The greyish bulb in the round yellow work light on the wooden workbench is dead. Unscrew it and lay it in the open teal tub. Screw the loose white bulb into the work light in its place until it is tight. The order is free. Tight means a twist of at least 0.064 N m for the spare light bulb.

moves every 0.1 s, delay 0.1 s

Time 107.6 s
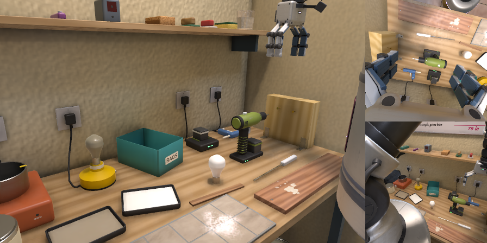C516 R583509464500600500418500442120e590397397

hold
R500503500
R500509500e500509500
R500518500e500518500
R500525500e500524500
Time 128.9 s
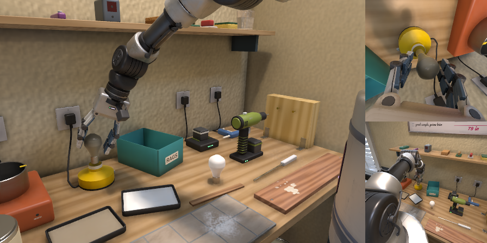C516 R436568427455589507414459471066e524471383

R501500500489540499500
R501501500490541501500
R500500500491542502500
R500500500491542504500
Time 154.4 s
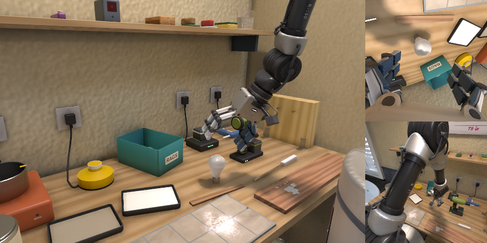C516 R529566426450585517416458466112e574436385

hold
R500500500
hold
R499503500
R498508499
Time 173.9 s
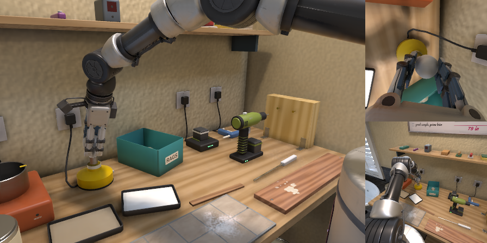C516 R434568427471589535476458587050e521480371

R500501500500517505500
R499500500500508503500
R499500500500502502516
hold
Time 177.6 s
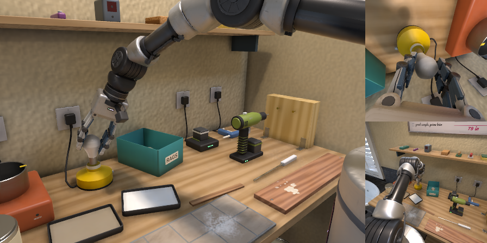C516 R434568427453588506416457467050e526480381

R500503501489539499500
R500503501489540500500
R500503501489540502500
R500503500490541503500
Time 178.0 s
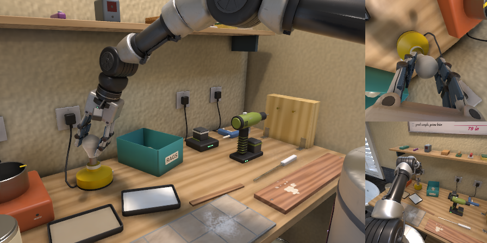C516 R434568427460590517412457522050e524479377

R501502500491541504500
R501502500492541506500
R501502500493539507500
R501502500494535507500
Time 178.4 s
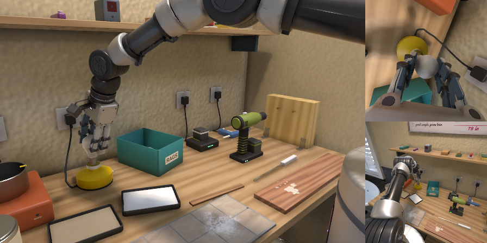C516 R434569427467590528443457570050e522480373

R500502500496527507500
R500502500498518505500
R500502500499510503500
hold
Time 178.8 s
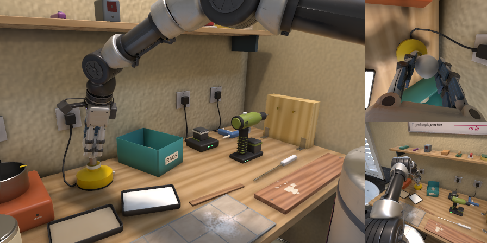C516 R434569427471589534473458587050e520480371

hold
hold
R499502501500500501513
hold
hold
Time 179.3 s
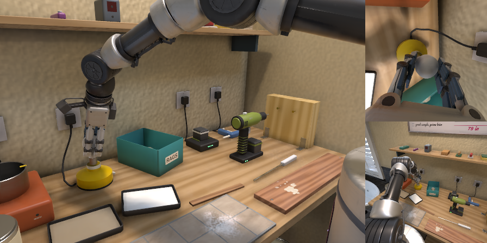C516 R434569427471589535475458587050e520480370

hold
R501499500
hold
hold
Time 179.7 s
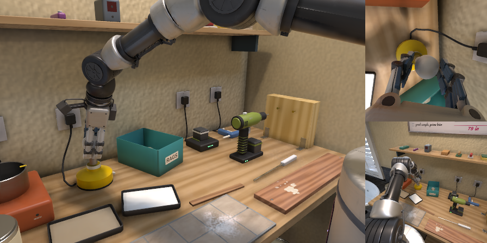C516 R434569427471589535475458587063e520480371

hold
R501497499500500500537
R503491496
R508479491
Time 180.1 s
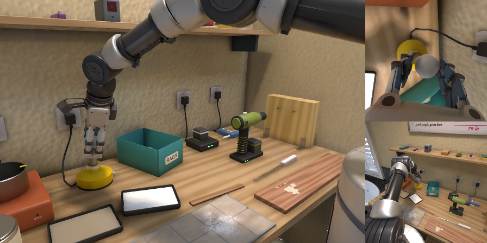C516 R434568427471589535475458587065e521479370

R515470485
R526467479
R533471476
R530480479
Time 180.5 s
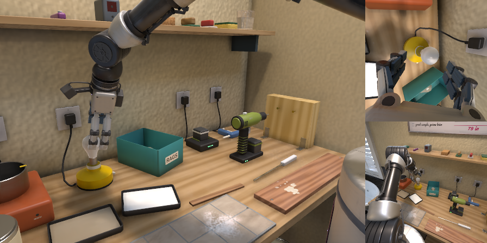C516 R442557420470589535475457587097e525464367

R520488486
R510496493
hold
hold
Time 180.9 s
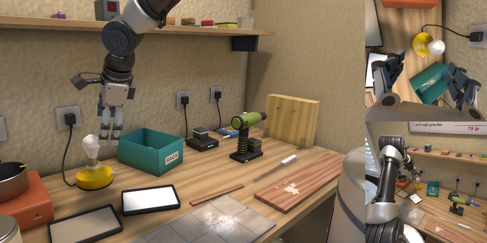C516 R449552415470589535475457587100e532452362

hold
hold
hold
hold
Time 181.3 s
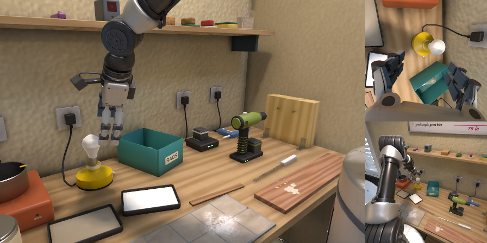C516 R449552415470589535475458587100e532452362

hold
hold
hold
hold
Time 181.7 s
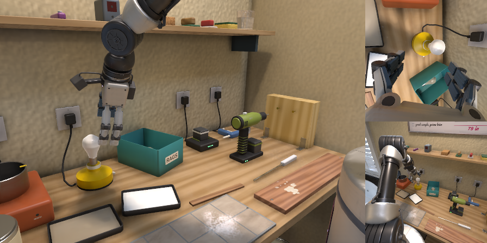C516 R449552415471589535475458587100e532452362

hold
hold
hold
hold
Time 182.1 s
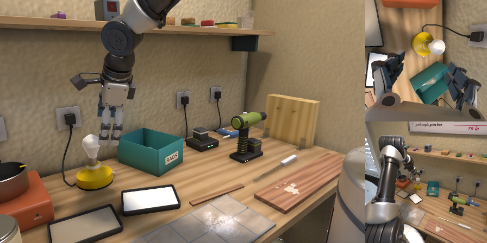C516 R449552415471589535475458587100e532452363

done
